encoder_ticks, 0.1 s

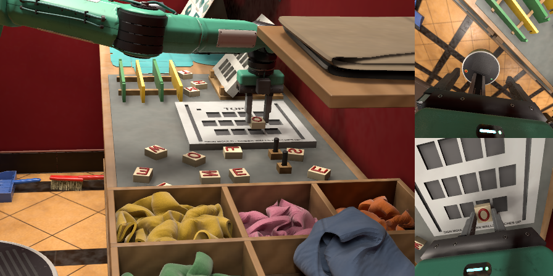R joints 81 54 -90 68 -92 81 -55, 683 -487 65, 0 1 -100, 93 -36 -1, 35. L joints 102 33 -79 132 109 -95 111, 359 83 284, 0 0 -100, 17 -99 0, 110. Torso joints 613. Base. Camera -250 -1805 636, 48 80 -37, 87 -50 4
2969,2657,1026,2821,1002,2972,1426,35,3214,2418,1144,3550,3293,963,3311,110,613,0,0,2048

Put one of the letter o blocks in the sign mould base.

2964,2654,1025,2815,1001,2967,1424,0,3214,2418,1144,3550,3293,963,3311,110,613,0,0,2048
